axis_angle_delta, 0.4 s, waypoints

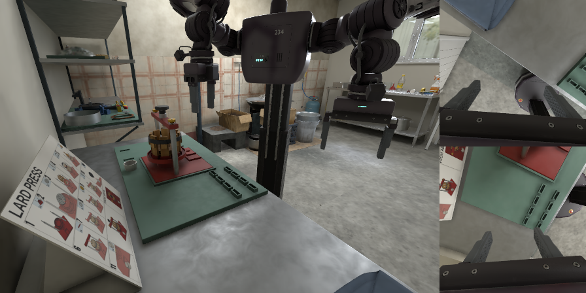R 554 -66 342, 0 0 -100, -100 3 0, 71. L 506 332 264, 0 0 -100, 0 -100 0, 110. Base. Camera 1068 275 451, -81 -45 -36, -48 88 0

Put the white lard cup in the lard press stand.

right position: -0.6 -14.2 -1.6; rotation: 0.02 -0.01 -1.00 9.5
left position: 0.0 -0.1 0.1
base: 0.0 0.0 0.0
